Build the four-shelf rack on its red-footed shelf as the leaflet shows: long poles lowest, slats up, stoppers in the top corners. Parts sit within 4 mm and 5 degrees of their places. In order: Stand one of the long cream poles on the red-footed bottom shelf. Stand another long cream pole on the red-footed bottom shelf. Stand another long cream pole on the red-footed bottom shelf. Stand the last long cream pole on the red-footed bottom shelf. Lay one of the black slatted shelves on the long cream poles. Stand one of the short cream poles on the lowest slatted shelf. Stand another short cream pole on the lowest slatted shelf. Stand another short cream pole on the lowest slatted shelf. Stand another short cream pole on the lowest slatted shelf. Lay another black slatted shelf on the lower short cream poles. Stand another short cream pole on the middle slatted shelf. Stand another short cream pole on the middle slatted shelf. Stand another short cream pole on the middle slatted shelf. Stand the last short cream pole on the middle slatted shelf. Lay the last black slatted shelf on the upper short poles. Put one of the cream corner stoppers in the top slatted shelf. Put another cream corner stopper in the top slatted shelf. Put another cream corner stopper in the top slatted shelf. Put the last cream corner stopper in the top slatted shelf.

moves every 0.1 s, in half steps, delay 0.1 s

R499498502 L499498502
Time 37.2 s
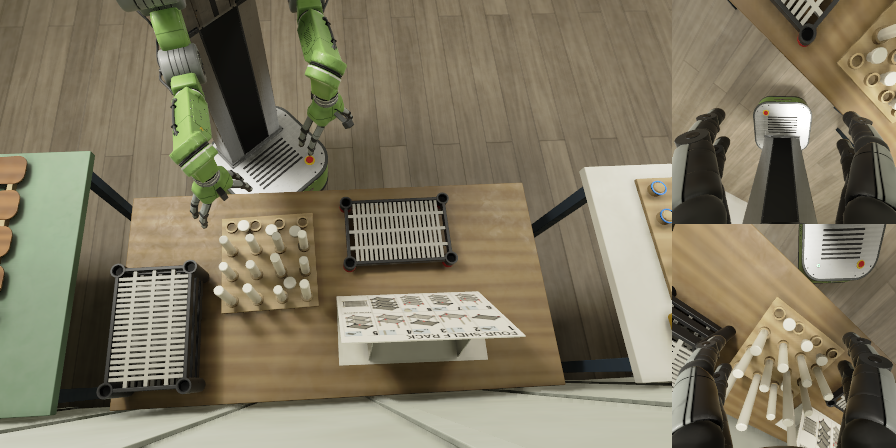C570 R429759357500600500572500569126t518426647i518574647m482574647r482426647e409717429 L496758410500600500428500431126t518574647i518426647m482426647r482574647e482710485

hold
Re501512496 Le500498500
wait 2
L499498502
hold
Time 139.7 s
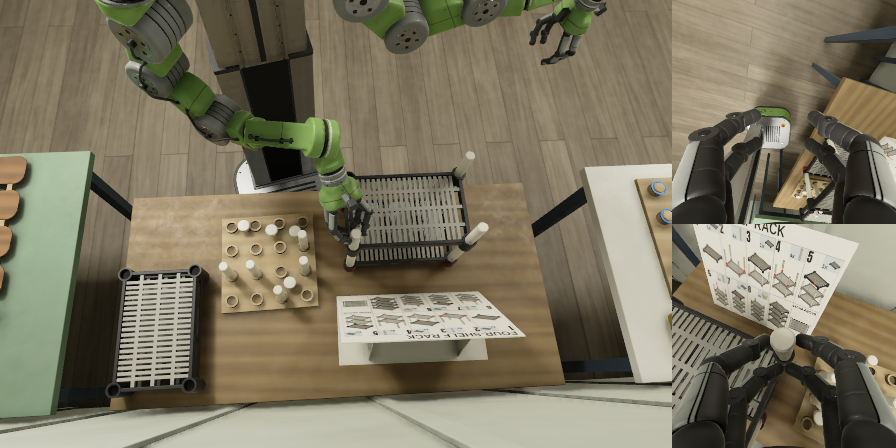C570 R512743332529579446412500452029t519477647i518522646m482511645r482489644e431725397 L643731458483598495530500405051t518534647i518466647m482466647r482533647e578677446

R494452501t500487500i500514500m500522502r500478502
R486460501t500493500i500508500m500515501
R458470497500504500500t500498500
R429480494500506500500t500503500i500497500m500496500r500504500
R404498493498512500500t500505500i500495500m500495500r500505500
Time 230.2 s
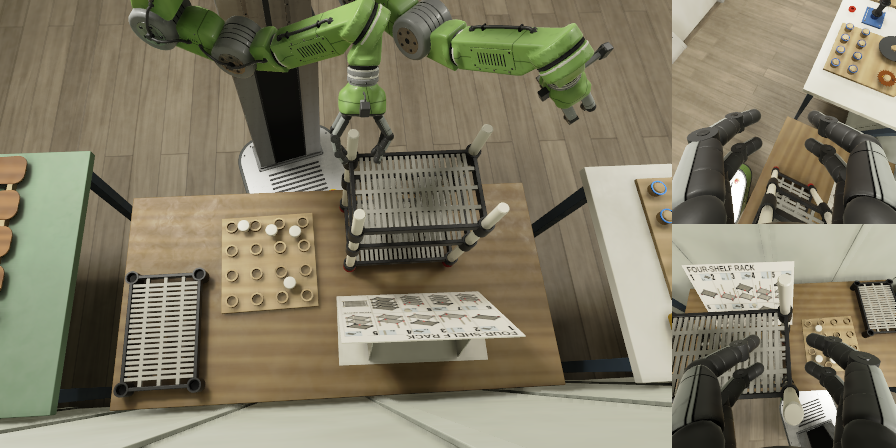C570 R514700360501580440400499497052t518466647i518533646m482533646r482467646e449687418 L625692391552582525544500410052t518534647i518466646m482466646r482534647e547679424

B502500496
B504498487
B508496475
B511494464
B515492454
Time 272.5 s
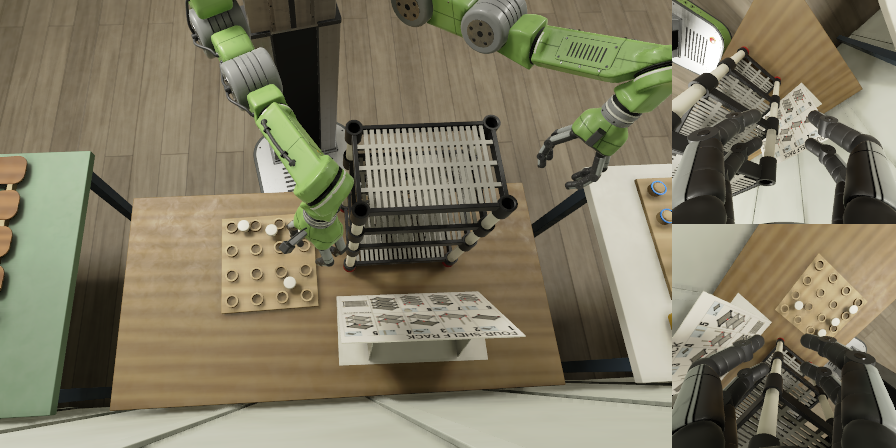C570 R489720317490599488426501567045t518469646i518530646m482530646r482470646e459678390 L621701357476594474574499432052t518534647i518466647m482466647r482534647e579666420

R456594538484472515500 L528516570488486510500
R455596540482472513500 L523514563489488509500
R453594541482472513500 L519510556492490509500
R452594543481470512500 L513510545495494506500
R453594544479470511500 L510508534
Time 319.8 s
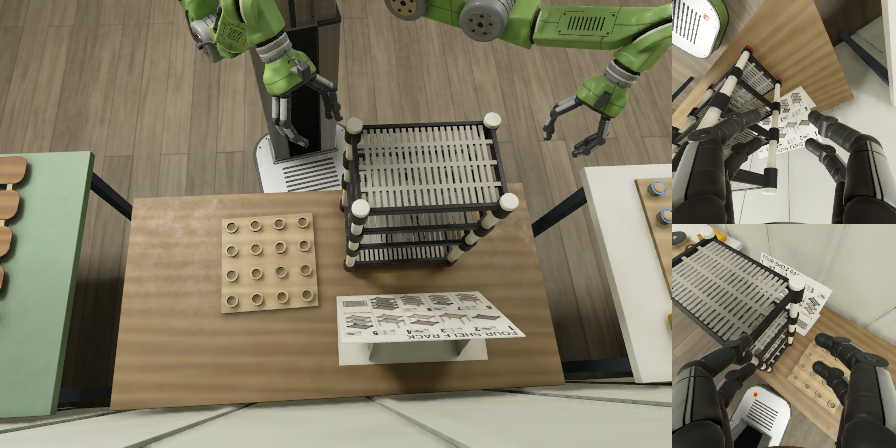C570 R489683365544574449424500435070t518457647i518543647m482542646r482457646e434697435 L629706374472588462580500440052t518534647i518466647m482466647r482534647e581673432

R436500478496508499500
R461502489
R483500495
hold
hold
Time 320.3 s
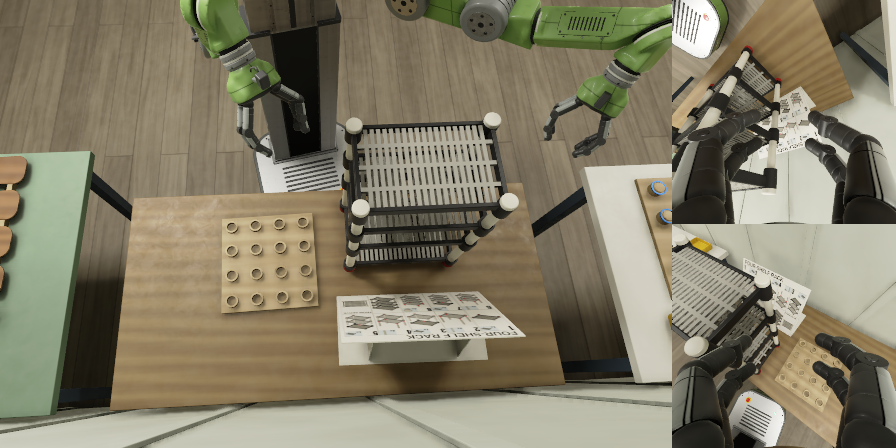C570 R475683360542572445421499439070t518457647i518543647m482542646r482457646e433699438 L629706374472588462580500440052t518534647i518466647m482466647r482534647e581673432

hold
hold
hold
R494500503
hold
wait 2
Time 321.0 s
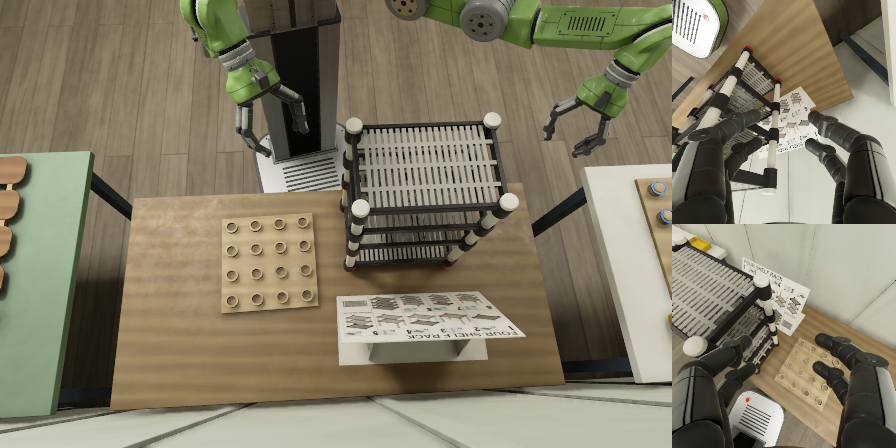C570 R475683360542572445421499439070t518457647i518543647m482542646r482457646e433699439 L629706374472588462580500440052t518534647i518466647m482466647r482534647e581673432

hold
hold
hold
hold
hold
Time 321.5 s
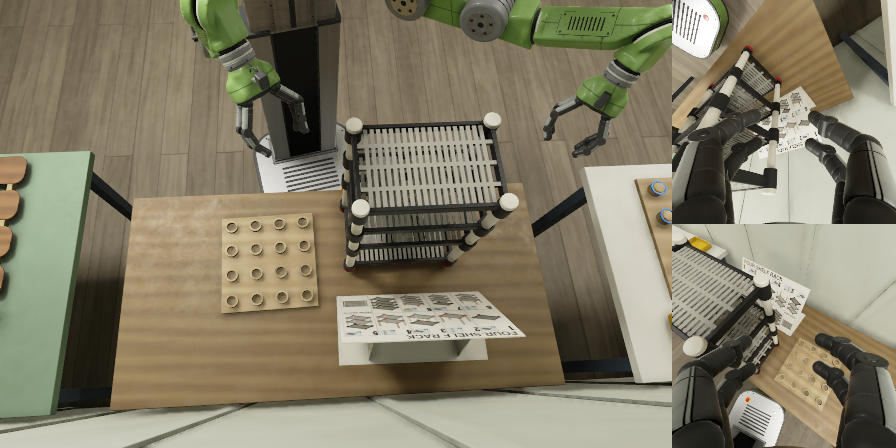C570 R475683360542572445421499439070t518457647i518543647m482542646r482457646e433699439 L629706374472588462580500440052t518534647i518466647m482466647r482534647e581673432

hold
hold
hold
hold
hold
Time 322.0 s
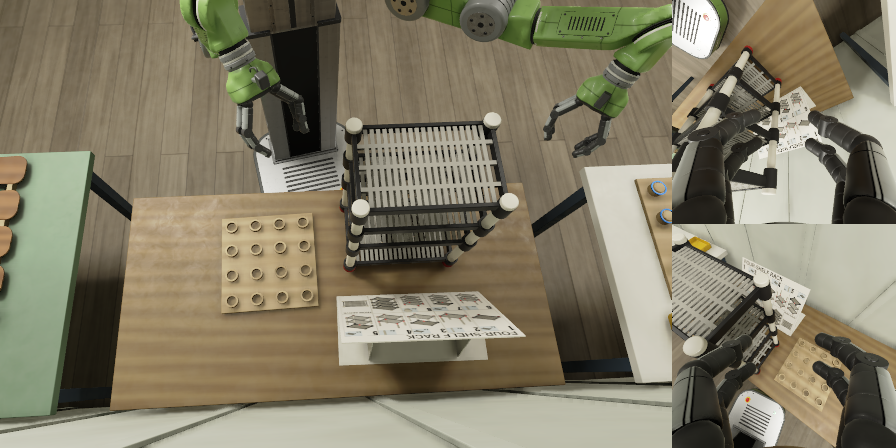C570 R475683360542572445421499439070t518457647i518543647m482542646r482457646e433699439 L629706374472588462580500440052t518534647i518466647m482466647r482534647e581673432

done
